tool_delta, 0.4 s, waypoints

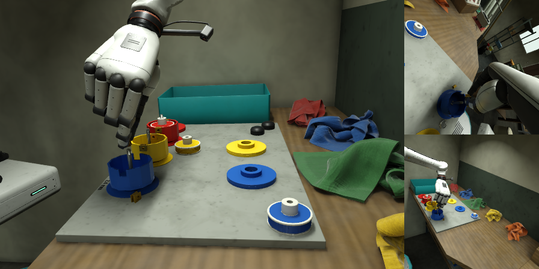R -149 170 552, -30 95 7, -11 4 -99, 0, tips 22 53 176, 23 80 178, 9 63 92, -14 59 82, -31 59 74. Base. Camera 1095, -2 30 95, 100 5 0

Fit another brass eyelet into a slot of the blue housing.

R502525522503501512500t500505499i500496499m500500500r500500500l501500500 B500500500
